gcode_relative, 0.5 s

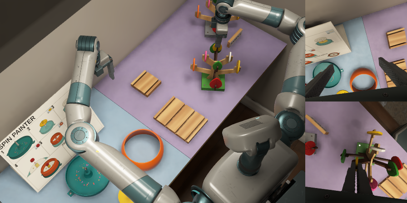R 602 -472 231, 0 0 -100, -69 73 0, 5. L 748 102 306, 0 0 -100, 0 -100 0, 128. Camera -81 495 1636, 40 -33 -86, -67 -75 -3

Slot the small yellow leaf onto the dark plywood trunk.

T1 G91 G1 X0.0 Y0.0 Z0.0 A0.0 B0.0 C0.0 S23.6
T2 G91 G1 X-0.1 Y0.2 Z-0.4
